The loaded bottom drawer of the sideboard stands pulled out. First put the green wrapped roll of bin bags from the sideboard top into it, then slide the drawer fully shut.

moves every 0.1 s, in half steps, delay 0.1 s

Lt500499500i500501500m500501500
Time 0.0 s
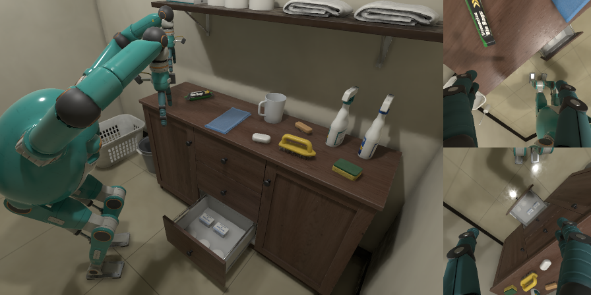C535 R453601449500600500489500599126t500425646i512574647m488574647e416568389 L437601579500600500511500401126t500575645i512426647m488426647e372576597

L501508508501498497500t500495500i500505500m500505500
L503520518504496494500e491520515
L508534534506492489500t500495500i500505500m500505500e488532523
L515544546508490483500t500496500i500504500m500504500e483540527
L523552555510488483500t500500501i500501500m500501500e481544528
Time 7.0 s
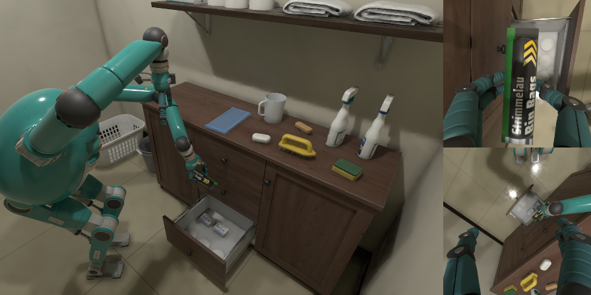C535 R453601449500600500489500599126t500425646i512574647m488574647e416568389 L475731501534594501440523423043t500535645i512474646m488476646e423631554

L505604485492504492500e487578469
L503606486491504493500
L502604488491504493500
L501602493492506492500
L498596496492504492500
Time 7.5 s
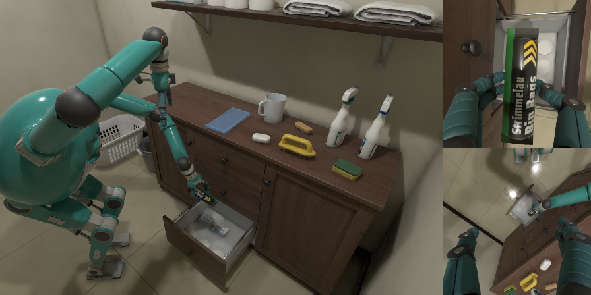C535 R453601449500600500489500599126t500425646i512574647m488574647e416568389 L476760496538592493439520423043t500535645i512474646m488476646e419653544

L499584498493502494500
L501566497497502497500
L502548499
L500524500499500498500
L501506502
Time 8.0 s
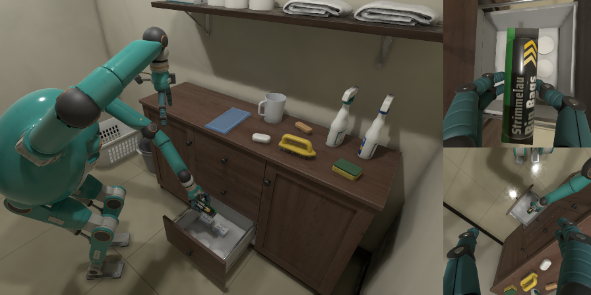C535 R453601449500600500489500599126t500425646i512574647m488574647e416568389 L475779496541591489438519424043t500535645i512474646m488476646e409671531

hold
hold
hold
R500506500e504512500 L500504500e503504503
R500516500e513528499 L497516499e504514505
R502528499e515542500 L497528499e505526507
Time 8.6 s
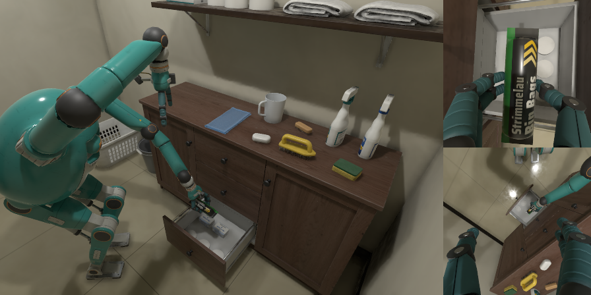C535 R453602449500600500489500599126t500425646i512574647m488574647e418571388 L475780496542590489438519424043t500535645i512474646m488476646e408673531

R502536499e517550499 L500536500e506536508
R502544499e518556497 L500544500e504544505
R500552500501500502500e518558497 L500552500e499550494
R500550500e518554497 L500550500e500548496
R500544500e514550498 L500544500501500502500e505542507
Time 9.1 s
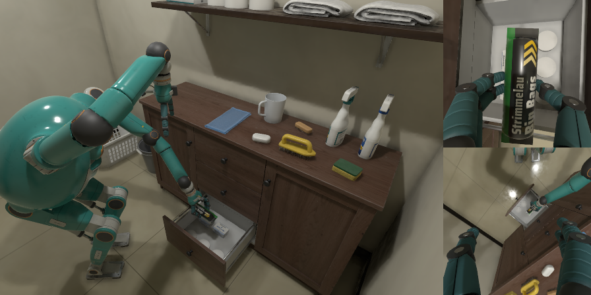C535 R453613449500600500489500599126t500425646i512574647m488574647e422583387 L474791496541590489438519424043t500535645i512474646m488476646e409683530

R500540500e515550500 L501538502e511540515
R500540500e515550500 L500540500e511540515
R500542500e515550500 L502542499e510542513
R500544500e515552500 L501542497e511544515
R500540500e516550502 L502538499e514540522
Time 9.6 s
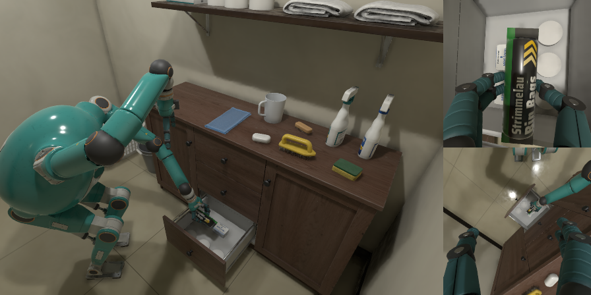C535 R454625449499600500489500599126t500425646i512574647m488574647e426597387 L474804496541591490438519424043t500535645i512474646m488476646e411695533

R500538500e516552502 L501540502e514542522
R500540500e516552502 L500542500e513544521
R502542499e515550500 L500540500e514544522
R500542500e513546501 L500538500e512544523
R498542501e510542498 L500540500e510546519
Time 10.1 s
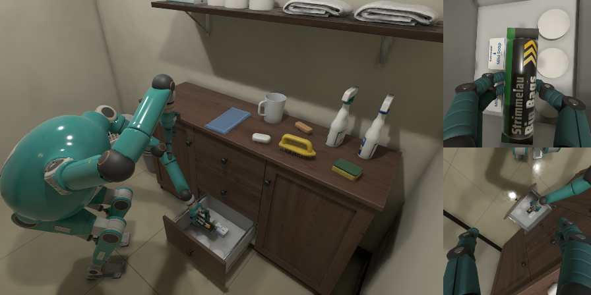C535 R454637449500600500489500599126t500425646i512574647m488574647e430612386 L474816496541591490438519424043t500535645i512474646m488476646e414708538

R498538501e508538499 L502538499e511546521
R500538500e508540499 L503538501e510548524
R500538500e508540499 L503536501e510548524
R497538499e508542499 L502536499e508550523
R497534499e508540499 L502532499499500498500e508548525
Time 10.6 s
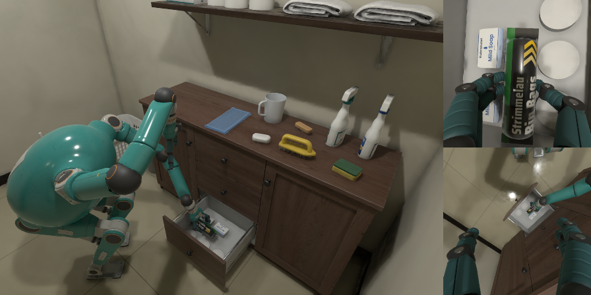C535 R454648449500600500489500599126t500425646i512574647m488574647e432623386 L475827496541591490438519424043t500535645i512474646m488476646e417721544

R497526499499500498500e507536501 L500524500e510542528
R497516499e503522503 L503512501e505530522
R496506500 L503504501e499516507
hold
hold
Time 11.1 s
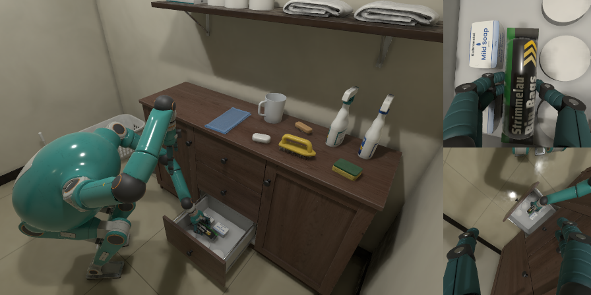C535 R453654449500600500489500599126t500425646i512574647m488574647e434630386 L475832496541590489438519424043t500535645i512474646m488476646e419731549

hold
hold
R500500500
L500504500
L500508500
L499510498
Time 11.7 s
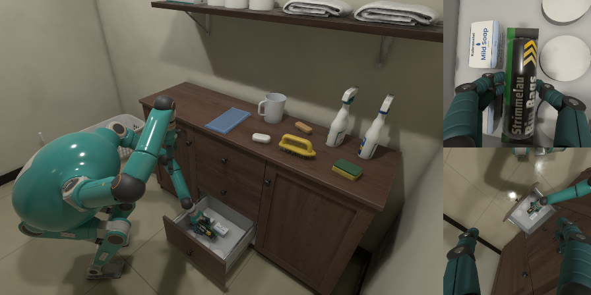C535 R453654449500600500489500599126t500425646i512574647m488574647e434630386 L475832496541590489438519424043t500535645i512474646m488476646e418731549

L499512498
L498512501
L499510503
R500500500 L500498500
hold
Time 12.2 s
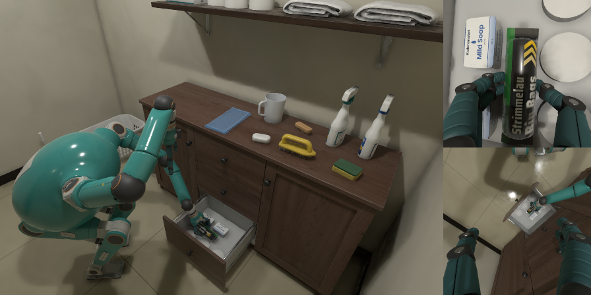C535 R453654449500600500489500599126t500425646i512574647m488574647e434630386 L475835496542590489438519424043t500535645i512474646m488476646e418732546

hold
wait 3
Lt500487498
L500502500t500494499i500505499m500504499
Lt500501500i500499500m500499500
Lt500502500i500498500m500498500
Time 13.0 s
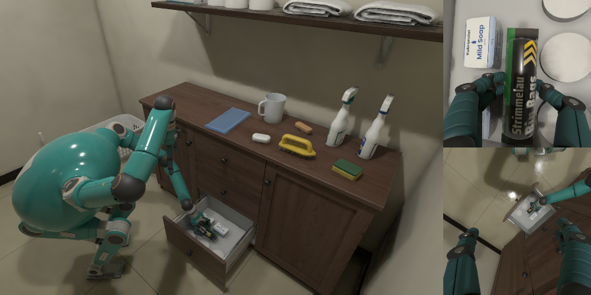C535 R453654449500600500489500599126t500425646i512574647m488574647e434630386 L475835496541590489438519424044t500536645i512474646m488476646e418732547

L498500501t500502500i500497500m500497500
L499498503t500503500i500496500m500496500
L501494502t500505500i500491500m500488500
L500482500502500499500t500504500m500487500
L499466498t500501500m500491500
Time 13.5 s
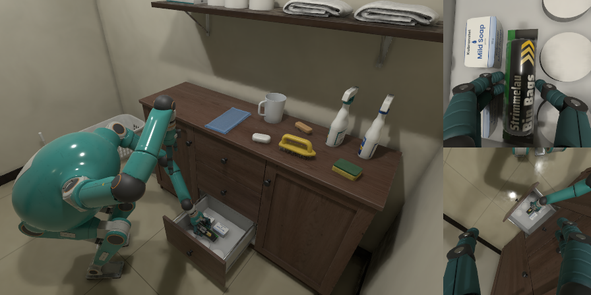C535 R453654449500600500489500599126t500425646i512574647m488574647e434630386 L475834496541590489438519424053t500540645i512469647m488471647e418732547

L498444494504500498500t500497500i500497500
L497426488507498497500m500499500
L497410477513496495500m500501500
L495402467517494493500
L493400457522492491500
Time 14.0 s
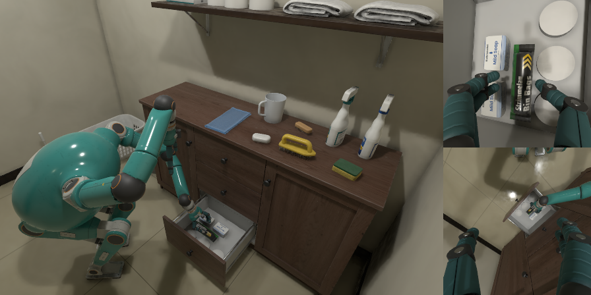C535 R453654449500600500489500599126t500425646i512574647m488574647e434630386 L475817493544590495440526424060t500539645i512463646m488462647e422725553

L490402450526492489500
L486406441530490489500e535468418
L483412435532488489500e537454393
L476418428532490489500e531446378
L468428425531492491500e518440373
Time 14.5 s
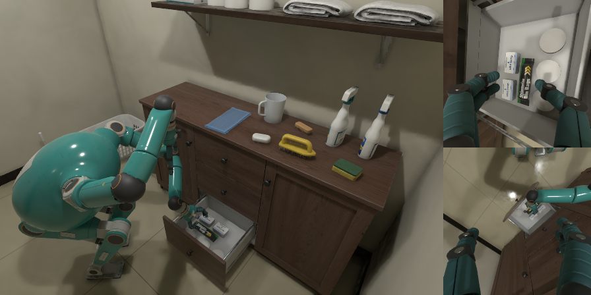C535 R453654449500600500489500599126t500425646i512574647m488574647e434630386 L472791479552583521450550429059t500539645i512463646m488463647e431715536

L460450426522498495500e505448383
L450470428514502498500e494460403
L436496431506508504500e483486425
L429516435501510506500
L433532446502508504500
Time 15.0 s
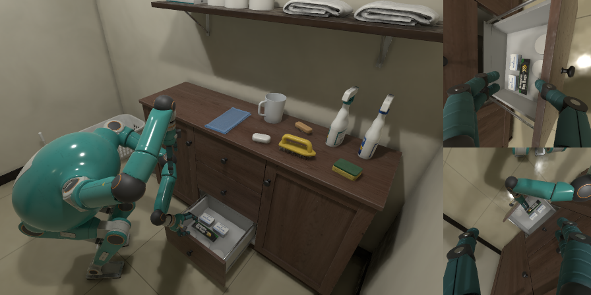C535 R453654449500600500489500599126t500425646i512574647m488574647e434630386 L459779459555576535452563439059t500539645i512463646m488463647e431704507

L441546458506506499500
L448568470510506498500
L455584482514506498500
L465586495515506500500
L476578506513506501500
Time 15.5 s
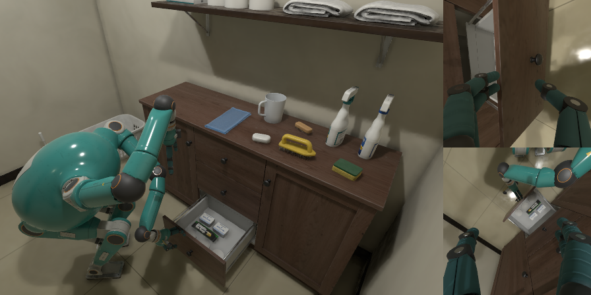C535 R453654449500600500489500599126t500425646i512574647m488574647e434630386 L443794449557573537448567448059t500539645i512463646m488463647e418715493

L492560517509504501500
L502540521505502502500
L506520515
L502506506500502500500
L501500502
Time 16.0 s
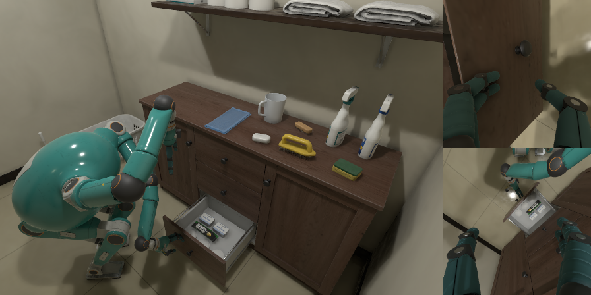C535 R453654449500600500489500599126t500425646i512574647m488574647e434630386 L441808453558570541446571455059t500539645i512463646m488463647e409723489

hold
L503500501
L509500511
L519500524
L532502541
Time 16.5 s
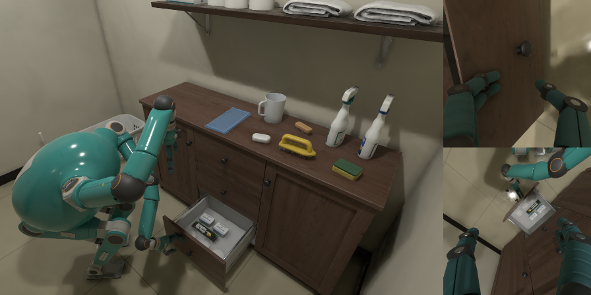C535 R453654449500600500489500599126t500425646i512574647m488574647e434630386 L441808453558570540445571455058t500539645i512463646m488465646e410723491

L546504557m500491502
L564506579i500496501m500487503
L573506591i500495501m500484503
L574504592i500494501m500481503
L574504592i500494501m500479503
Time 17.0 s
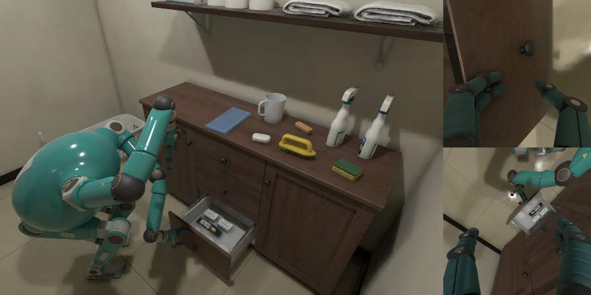C535 R453654449500600500489500599126t500425646i512574647m488574647e434630386 L451808465559570540446572456052t500539645i512466646m488473644e419720500

L574504592i500493501m500478503
L576502592i500493501m500476503
L576502592i500493501m500474503
L576500592i500493501m500473502
L576500592m500471501
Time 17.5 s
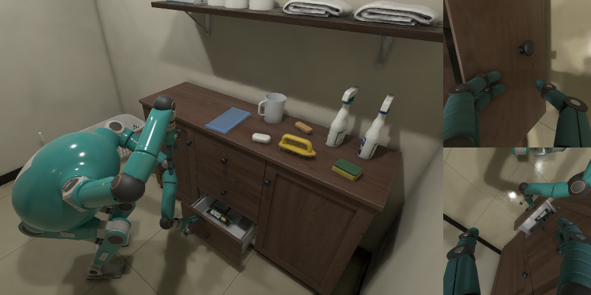C535 R453654449500600500489500599126t500425646i512574647m488574647e434630386 L466808484559570540446571455054t500539645i512464647m488471645e428715516

L575498590i500494500m500471501
L574496588m500470501
L569496581502500499500m500469500
L563496571m500468500
L554494560i500497500m500468499
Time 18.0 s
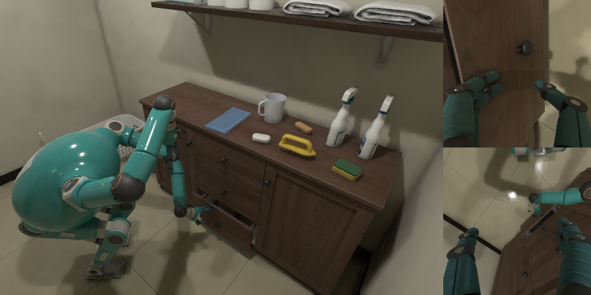C535 R453654449500600500489500599126t500425646i512574647m488574647e434630386 L481809503558570540445571455058t500539645i512460647m488468646e432712528

L544494548i500498500m500467499
L536492539i500499500m500466499
L527492528m500466498
Li500502500m500465498
Li500503500m500465497
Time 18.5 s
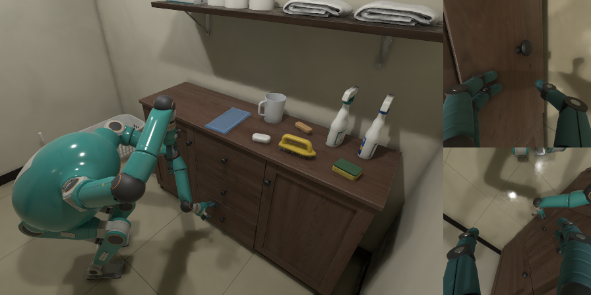C535 R453654449500600500489500599126t500425646i512574647m488574647e434630386 L487809511558571540445571455059t500539645i512459647m488466647e433711532

Lm500464497
Lm500463497
L522492521i500502500
L525492524i500501500m500463496
L527492528m500462496
L527492528m500462496
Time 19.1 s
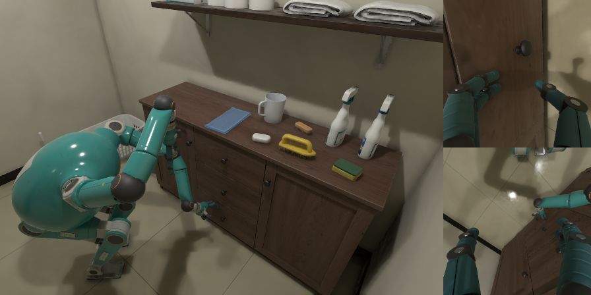C535 R453654449500600500489500599126t500425646i512574647m488574647e434630386 L488809512558571540445571455058t500539645i512462647m488465647e433711532

L527490528m500462496
L529490531m500461496
L532492534m500460496
L500500500500500500500m500458496
hold
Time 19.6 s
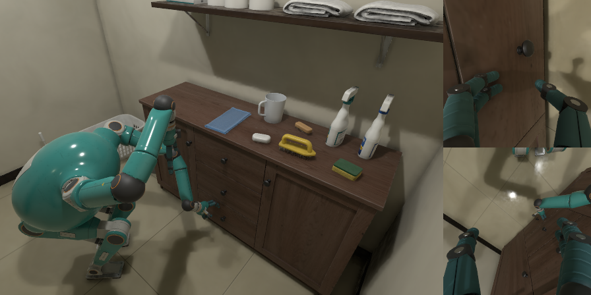C535 R453654449500600500489500599126t500425646i512574647m488574647e434630386 L489809512559570540446571455057t500539645i512462647m488467646e433711533

hold
Lm500473495
Lm500475496
Lm500477497
L513494514t500505500i500495499m500473495
L504492505t500513500i500487500m500465492
L493490490t500520501i500480500m500456489
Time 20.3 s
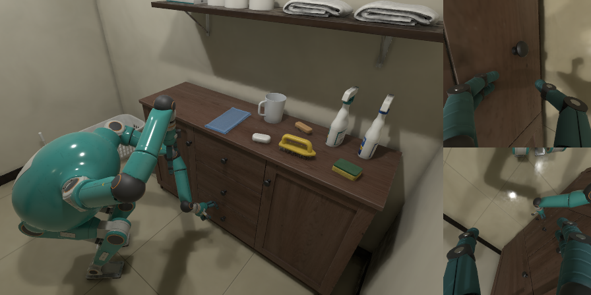C535 R453654449500600500489500599126t500425646i512574647m488574647e434630386 L487810510558571539445570455065t500539645i512462647m488453647e433711532

L480488474t500516500i500484500m500458488
L471486462
L465488454m500485492
L459492450m500519507
L467492458m500529511
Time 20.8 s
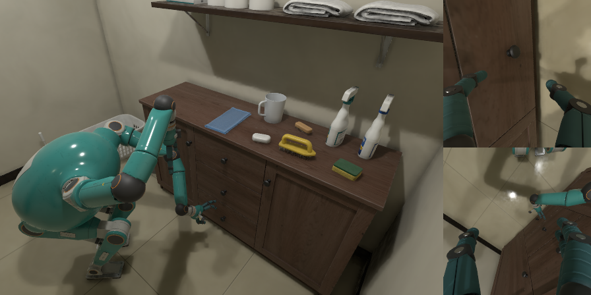C535 R453654449500600500489500599126t500425646i512574647m488574647e434630386 L480807502558571540445571455115t500558646i512443647m488410636e433711528

L473494468m500528510
L485496480
Lm500508501
hold
Lm500502500
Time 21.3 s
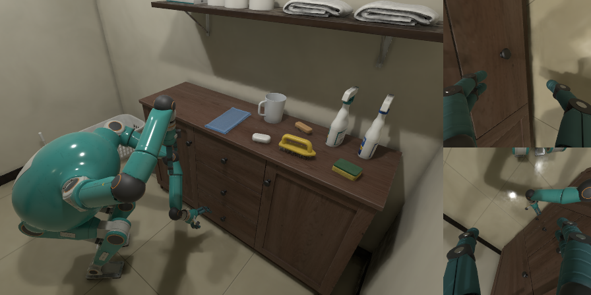C535 R453654449500600500489500599126t500425646i512574647m488574647e434630386 L474806494558571540445571455101t500559645i512442647m488440647e432711524

hold
hold
hold
hold
hold
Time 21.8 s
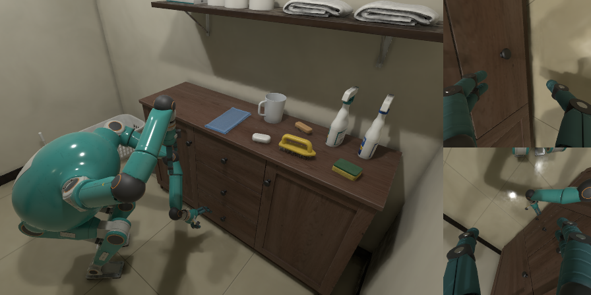C535 R453654449500600500489500599126t500425646i512574647m488574647e434630386 L475806494558571540445571455100t500559645i512442647m488442646e432711524

hold
